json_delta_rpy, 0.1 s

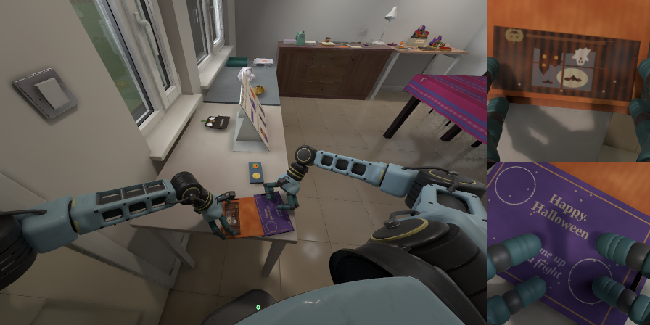R 361 -271 18, -17 59 -79, 96 28 0, 34, tips 19 -25 109, 19 25 109, -19 25 110, -19 -25 109. L 389 -88 24, -10 -38 -92, -97 26 0, 105, tips 19 61 131, 19 -60 131, -19 -60 131, -19 61 131. Base. Head -25 46. Camera 125 -35 574, 63 -29 -72, -42 -91 0

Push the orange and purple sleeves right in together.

{"right": {"middle": {"middle_x": 0.0, "middle_y": -1.1, "middle_z": 0.0}}, "left": {"position": {"x": -2.0, "y": -6.0, "z": 0.5}}}
